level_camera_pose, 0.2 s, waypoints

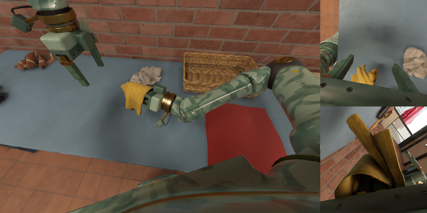R -93 291 282, -90 0 44, -39 -49 -78, 4. L -220 219 292, 1 100 -1, 14 1 99, 90. Base. Head -15 55. Camera 499, 0 82 57, 100 0 0
R477573320410500544461451422004 L445555323501600499514501599090 B500500500 E500500

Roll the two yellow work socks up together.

R477573320410500544469429437000 L445555323500600499514501599090
